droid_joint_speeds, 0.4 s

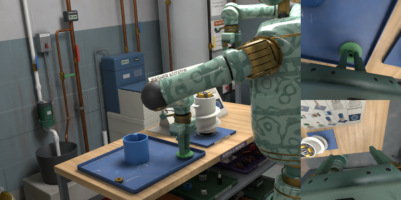R joints 137 63 -119 111 -107 110 -172, 426 -331 317, 0 0 -100, 0 -100 0, 110. L joints 77 39 -101 112 92 -89 -82, 395 153 33, 1 0 -100, -9 -100 0, 20. Torso joints 340. Base. Camera -400 1300 613, 62 -75 -25, -78 -62 -8

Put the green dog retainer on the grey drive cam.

[0.00, 0.00, 0.00, 0.00, 0.00, 0.00, 0.00, 0.00, 0.42, -0.09, 0.07, 0.22, 0.52, -0.30, 0.29, 1.00, 0.000, 0.000, 0.000, 0.000]
